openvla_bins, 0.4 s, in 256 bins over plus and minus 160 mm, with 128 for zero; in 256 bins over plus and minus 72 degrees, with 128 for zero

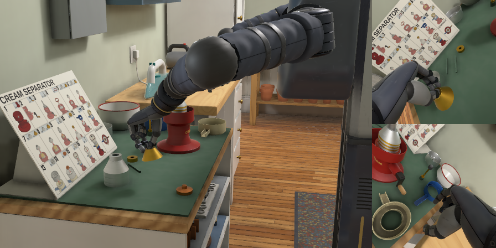R 58 -132 1782, 0 96 28, -98 6 -21, 36, tips 15 12 124, 15 82 125, 7 44 75, -10 40 65, -22 39 59. L -107 64 1256, -4 95 30, 84 20 -50, 0, tips 15 -39 124, 24 -53 125, 6 -53 125, -10 -41 57, -22 -41 52. Base. Camera 517, 0 -96 -27

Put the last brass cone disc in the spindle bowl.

128 128 128 128 128 128 94 128 128 128 128 128 128 128 128 128 128 128 128 128 128 128 142 77 179 129 127 130 0 128 128 128 128 128 128 128 128 128 128 127 127 128 127 127 128 128 128
